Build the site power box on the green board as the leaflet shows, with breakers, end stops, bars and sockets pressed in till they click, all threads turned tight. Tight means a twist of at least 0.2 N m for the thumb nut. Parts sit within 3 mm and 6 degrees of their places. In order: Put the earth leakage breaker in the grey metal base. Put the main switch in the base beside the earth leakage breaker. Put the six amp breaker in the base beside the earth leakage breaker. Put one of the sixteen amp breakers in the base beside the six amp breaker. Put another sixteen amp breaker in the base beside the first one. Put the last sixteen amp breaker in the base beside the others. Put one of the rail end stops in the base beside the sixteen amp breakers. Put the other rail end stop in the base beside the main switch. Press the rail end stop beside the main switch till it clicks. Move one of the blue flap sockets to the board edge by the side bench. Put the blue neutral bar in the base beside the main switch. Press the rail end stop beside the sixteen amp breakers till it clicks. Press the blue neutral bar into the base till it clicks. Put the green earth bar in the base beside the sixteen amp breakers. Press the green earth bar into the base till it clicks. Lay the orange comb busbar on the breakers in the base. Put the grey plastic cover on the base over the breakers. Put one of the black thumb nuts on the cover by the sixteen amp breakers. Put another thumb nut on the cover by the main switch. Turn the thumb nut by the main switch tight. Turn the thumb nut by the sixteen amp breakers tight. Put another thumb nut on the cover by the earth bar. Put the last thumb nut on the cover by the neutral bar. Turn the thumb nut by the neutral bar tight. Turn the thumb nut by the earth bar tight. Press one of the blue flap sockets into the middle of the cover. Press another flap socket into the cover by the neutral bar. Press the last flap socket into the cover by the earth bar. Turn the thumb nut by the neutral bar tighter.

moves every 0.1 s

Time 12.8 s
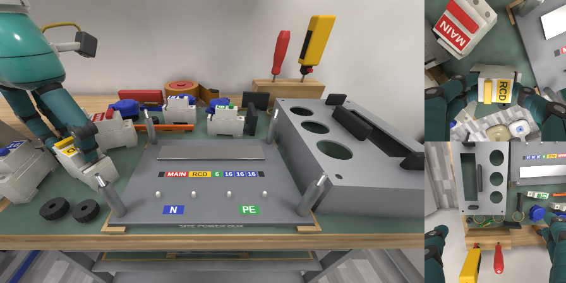C537 R542486329499600500400499500126t500425646i512574647m488574647e591422273 L447538297500600499589500454038t500528645i512472646m488472646e390438275 E500537

L500494500t500470487i500524492m500524492
L500488500500499500500t500469487i500525492m500525492
L504484501500495500500
L508484502500490500500i500526491m500525491
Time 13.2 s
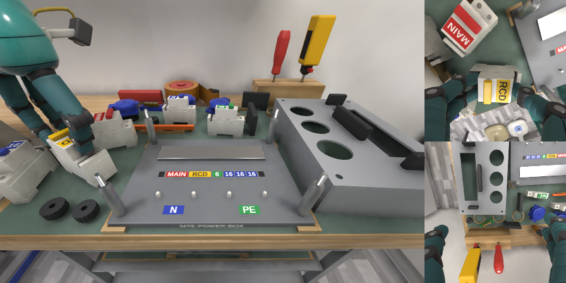C537 R542486329499600500400499500126t500425646i512574647m488574647e592422273 L448534297500600499590500457038t500527645i512473646m488473646e389436273 E500537

L516489504500479500500
L523496505500469500500
L528500506500462500500e526495516
L531499507500459500500e530493516
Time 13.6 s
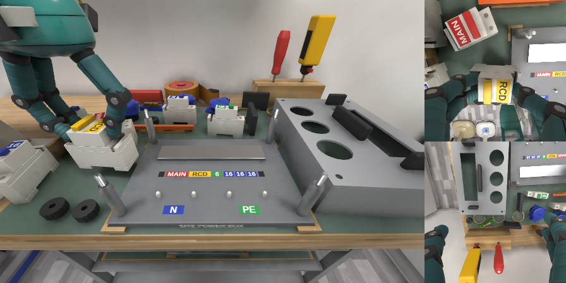C537 R542486329499600500400499500126t500425646i512574647m488574647e592422273 L457532299500600500600500500037t500527645i512473646m488473646e397434278 E500537

L531499507500457500500e531496515
L531499507500456500500e532498514
L532499507500457500500e532497512
L532500507500457499500e532496510
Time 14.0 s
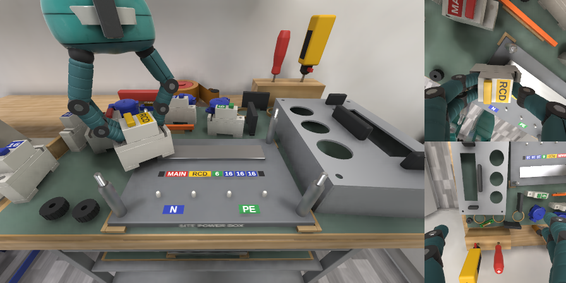C537 R542486329499600500400499500126t500425646i512574647m488574647e592422273 L471532302499600499579501561037t500527645i512473646m488473646e411433284 E500537

L531499507501457499500
L530500507500457500500
L529499507500459500500
L526500506500464500500
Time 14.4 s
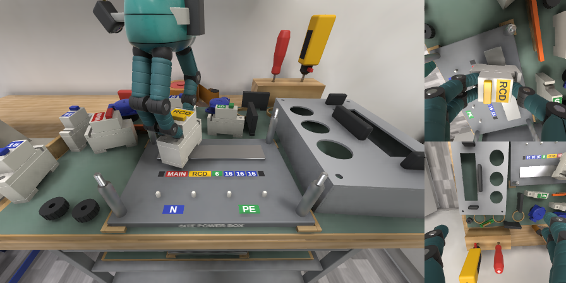C537 R542486329499600500400499500126t500425646i512574647m488574647e592422273 L485531306500600500527501596037t500527645i512473646m488473646e425431288 E500537

L519499504501474500500
L511499502501484500500
L504499501500493500500
L501500500
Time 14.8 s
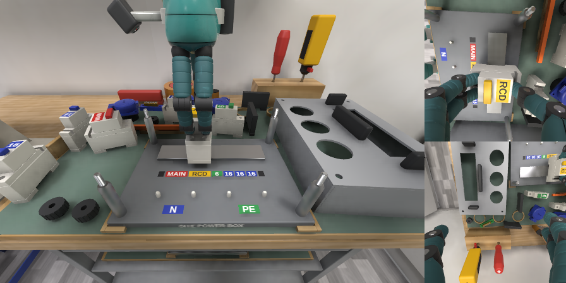C537 R542486329499600500400499500126t500425646i512574647m488574647e591422273 L490531307499600500500500600037t500527645i512473646m488473646e432431288 E500537

hold
L500500500500500500500
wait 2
L499500501
L499501501
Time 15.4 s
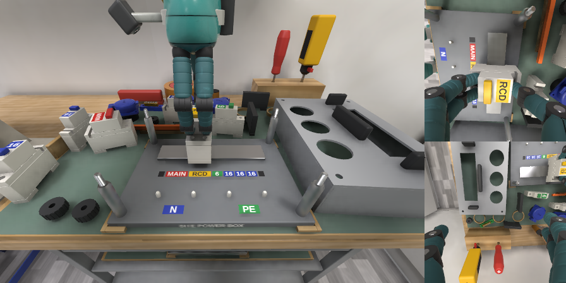C537 R542486329499600500400499500126t500425646i512574647m488574647e592422273 L490532307499600500500500600037t500527645i512473646m488473646e432431288 E500537

L500501501499499499500
L500503501
L500505500500500500500
L500507500
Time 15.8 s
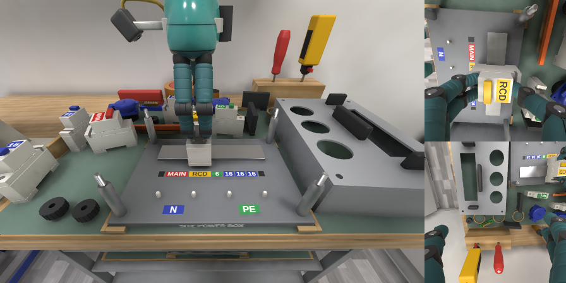C537 R542486329499600500400499500126t500425646i512574647m488574647e592422273 L490534307500600499499501600037t500527645i512473646m488473646e432433289 E500537

L500507500
L500508500
L500508500
L500511500
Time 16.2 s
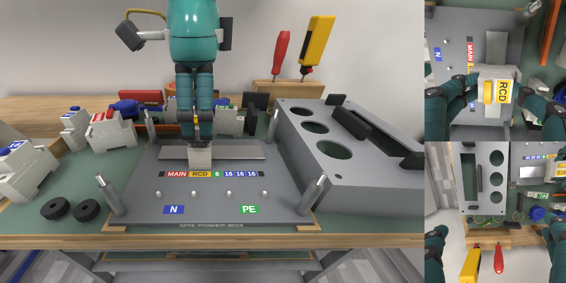C537 R542486329499600500400499500126t500425646i512574647m488574647e592422274 L491536308500600500499500600037t500527645i512473646m488473646e432434290 E500537

L499513500
L499513500
L499512499
L499507499
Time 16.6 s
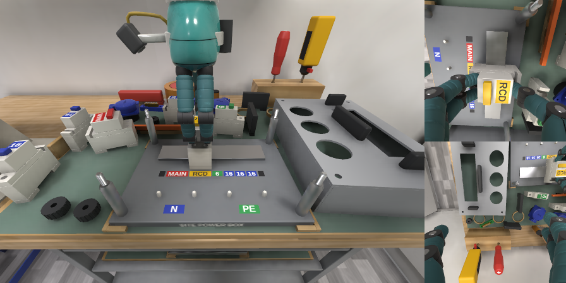C537 R542486329499600500400499500126t500425646i512574647m488574647e591423274 L491536308500600500499500600037t500527644i512473646m488473646e432435290 E500537

L499502499
L500498500
L500495500
hold
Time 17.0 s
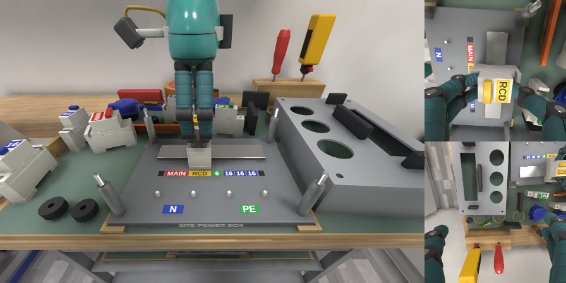C537 R542486329499600500400499500126t500425646i512574647m488574647e592422273 L490535307500600499499501600037t500527645i512473646m488472646e432434289 E500537

hold
hold
hold
R498508503t500504500i500496500m500496500 L500498500t500476491i500519494m500519494
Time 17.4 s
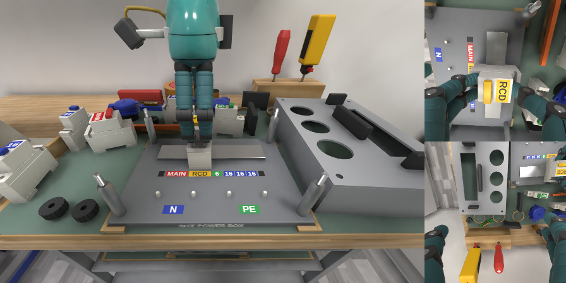C537 R542486329499600500400499500126t500425646i512574647m488574647e592422273 L490535307500600499499501600038t500527645i512473646m488472646e432434289 E500537

R495516508t500512500i500488500m500488500 L500500500t500492498i500507499m500507499
R490529515 Lt500501500i500499500m500499500
R487540522t500510499i500489499m500489499 Lt500502500i500498500m500498500
R485548526t500507499i500490499m500490499e477524524 Lt500503500i500497500m500497500
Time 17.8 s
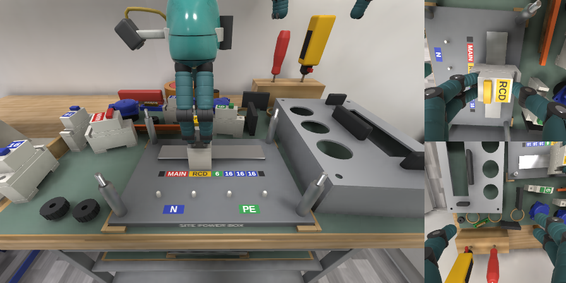C537 R537500337499600500400499501104t500438646i512560647m488560647e587428280 L490535308500600500499500600043t500530645i512470647m488470646e432434289 E500537

R483551528t500506500i500489500m500489500e473527524 L500499500t500504500i500496500m500496500
R482553529t500506500i500495500m500495500e470533524 L499495499t500505500i500495500m500495500
R482552529501501500500t500506500i500494500m500494500e470537522 L499491499i500496500
R484548527t500508500e470538518 L496486501500503500500t500504500i500497500m500497500e495490496
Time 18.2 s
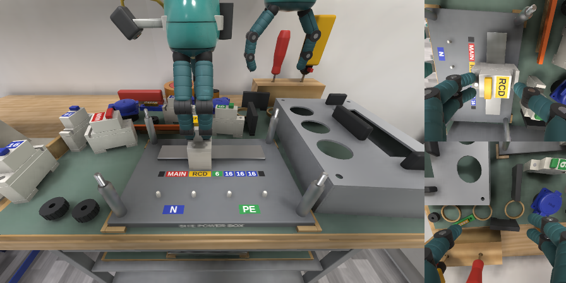C537 R529523350499600500400499502088t500446645i512551646m488551646e573442290 L490532307500600499500501600052t500534645i512466647m488465646e431432289 E500537

R486544524t500505501i500492500m500492500e470537514 L490485502500508500500i500498500
R489530518t500499500i500498500m500498500 L479489505500517500500
R493520510t500501500 L467498508500525501500
R497509505t500510500i500493500m500493500 L458502510500533501500
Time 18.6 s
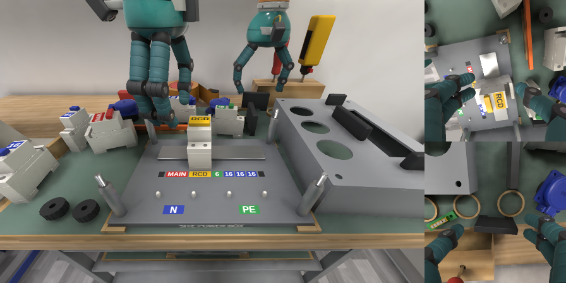C537 R526535356499600500400499502082t500448646i512547646m488547646e563456295 L479529310499600500529500596055t500536645i512464647m488465646e422431287 E500537

R499502502t500503500i500501500m500501500 L453502512500538500500
Ri500502500m500502500 L451503512500540500500
L452504512500539501500
L455504511500536501500e468507487
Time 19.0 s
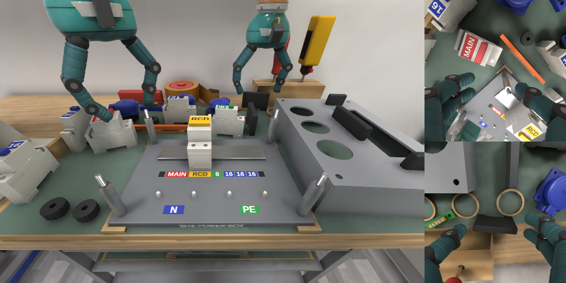C537 R525535357499600501400499502079t500451646i512548646m488548646e563456295 L458530315499600500578501563055t500536645i512464647m488465646e404436282 E500537

L461504510500532500500e474505488
L473502507500523500500
L484501504500514501500
L493499503
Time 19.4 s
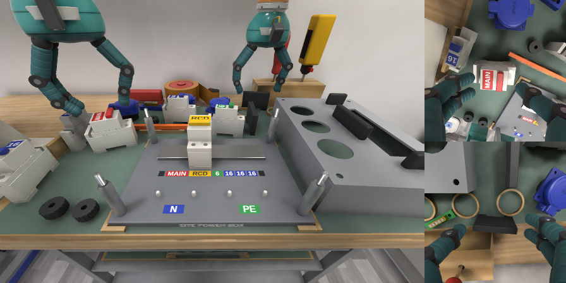C537 R525535357499600501400499502080t500451646i512548646m488548646e563456295 L447531318499600500593501537055t500536645i512464647m488465646e395437278 E500537

L498500501500502500500
hold
hold
L500504499
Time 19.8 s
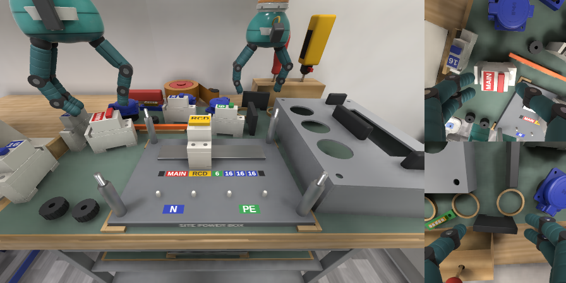C537 R525535357499600501400499502080t500451646i512548646m488548646e563456295 L447531318499600500593501536055t500536645i512464647m488465646e395437278 E500537

L500508498
L500513498
L501515500t500497500i500504500m500503500
L501513501t500496500i500503500
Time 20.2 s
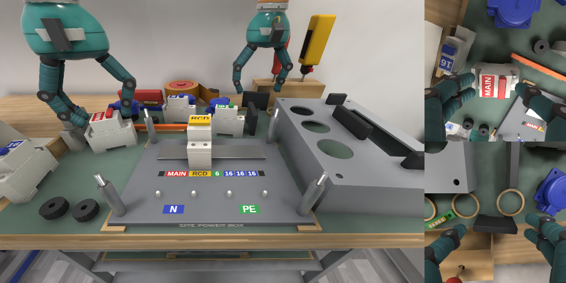C537 R525535357499600500400499502080t500451646i512548646m488548646e563456295 L447536318499600499593501536053t500535645i512466647m488466646e395440279 E500537

L500509500t500497500i500503500
Lt500495500i500504500m500504500
Lt500489498i500509499m500509499
L500500500t500498500i500502500m500502500
